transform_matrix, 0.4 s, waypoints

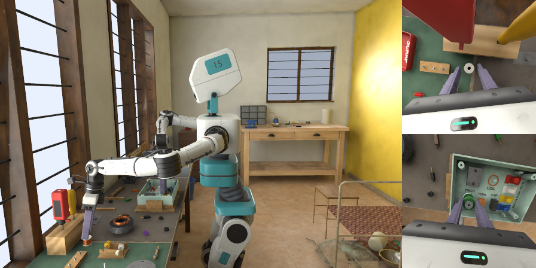R 323 73 87, 0 0 -100, 2 -100 0, 36. L 552 435 51, 20 6 -98, 28 -96 0, 52. Base. Camera 43 1364 576, 6 -99 -15, -100 -6 -2
right matrix: 1.000 0.023 -0.001 0.323 0.023 -1.000 -0.004 0.073 -0.001 0.004 -1.000 0.087; gripper: 0.036
left matrix: 0.939 0.280 0.201 0.552 0.273 -0.960 0.061 0.435 0.210 -0.002 -0.978 0.051; gripper: 0.052
base: 0.000 0.000 0.000

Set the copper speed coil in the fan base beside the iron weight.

right matrix: 1.000 0.023 -0.001 0.323 0.023 -1.000 -0.005 0.074 -0.001 0.005 -1.000 0.063; gripper: 0.000
left matrix: 0.939 0.280 0.198 0.551 0.273 -0.960 0.062 0.435 0.207 -0.004 -0.978 0.021; gripper: 0.012
